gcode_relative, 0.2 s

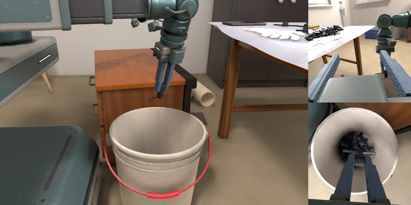R 496 95 437, -14 25 -96, 86 51 0, 18. L 492 327 648, 50 -86 -7, -86 -50 -1, 80. Camera 421 -560 676, 7 91 -41, 100 -8 1

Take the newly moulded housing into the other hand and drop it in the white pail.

T1 G91 G1 X-1.8 Y-5.1 Z-0.8 A-0.9 B-0.6 C0.0 S14.8
T2 G91 G1 X-0.5 Y-0.1 Z0.2
